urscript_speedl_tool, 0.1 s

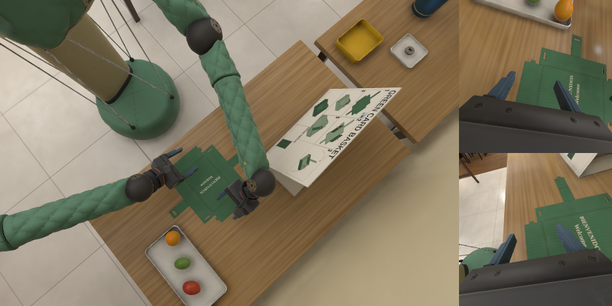R -153 926 120, 61 61 50, 66 -3 -75, 82. L -1 927 -50, -48 79 -39, -66 -3 75, 79. Camera 1759, 0 99 16, 100 0 0

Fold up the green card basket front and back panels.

speedl(in_tool([0.002, -0.001, -0.002, 0.01, 0.06, -0.06]), a=5) # right
rq_move(72) # right
speedl(in_tool([-0.001, 0.001, 0.001, 0.00, 0.00, 0.00]), a=5) # left
rq_move(72) # left
